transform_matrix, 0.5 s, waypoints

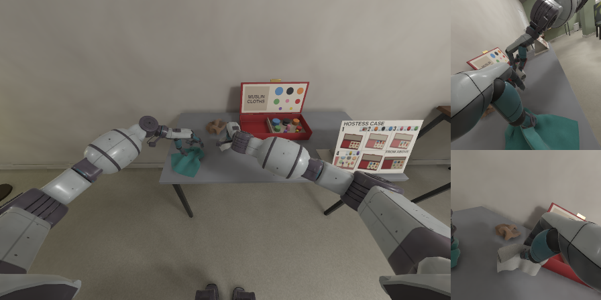R 769 -21 130, 39 14 -91, 92 -1 39, 0, tips 21 46 155, 25 67 156, 9 56 78. L 688 177 117, -3 -34 -94, -33 89 -32, 53, tips 22 -8 153, 22 -108 155, 9 -54 93. Base. Head 0 48. Camera 127 0 732, 67 0 -74, 0 -100 0
right matrix: -0.048 0.920 0.389 0.769 0.991 -0.005 0.135 -0.021 0.127 0.392 -0.911 0.130; gripper: 0.000; thumb: 0.021 0.046 0.155; index: 0.025 0.067 0.156; middle: 0.009 0.056 0.078
left matrix: -0.943 -0.333 -0.026 0.688 -0.304 0.888 -0.344 0.177 0.138 -0.316 -0.939 0.117; gripper: 0.053; thumb: 0.022 -0.008 0.153; index: 0.022 -0.108 0.155; middle: 0.009 -0.054 0.093
base: 0.000 0.000 0.000
head: 0.000 0.837

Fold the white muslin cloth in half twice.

right matrix: -0.058 0.888 0.456 0.744 0.991 -0.005 0.135 -0.021 0.122 0.459 -0.880 0.117; thumb: 0.022 0.064 0.149; index: 0.027 0.052 0.151
left matrix: -0.943 -0.333 -0.026 0.688 -0.304 0.888 -0.344 0.176 0.138 -0.316 -0.939 0.117; thumb: 0.022 -0.007 0.154; index: 0.022 -0.107 0.155
head: 0.002 0.836
